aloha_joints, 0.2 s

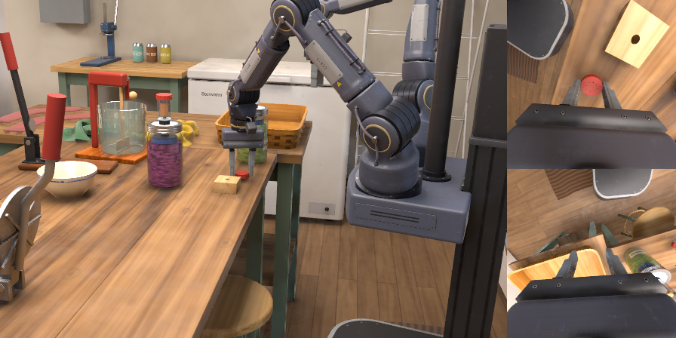R joints -54 7 -57 104 -15 72 1, 383 -279 231, 0 0 -100, 0 100 0, 54. L joints -16 46 -2 98 -27 45 -21, 475 92 24, 0 1 -100, 83 55 0, 40. Torso joints 453. Base. Camera -172 1571 530, 37 -88 -29, -92 -39 3
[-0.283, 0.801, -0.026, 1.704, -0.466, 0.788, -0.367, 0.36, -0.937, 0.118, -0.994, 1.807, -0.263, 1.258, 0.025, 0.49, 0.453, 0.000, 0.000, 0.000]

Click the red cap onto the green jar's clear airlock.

[-0.303, 0.747, -0.011, 1.681, -0.441, 0.870, -0.366, 0.01, -0.938, 0.117, -0.994, 1.807, -0.264, 1.258, 0.025, 0.49, 0.453, 0.000, 0.000, 0.000]
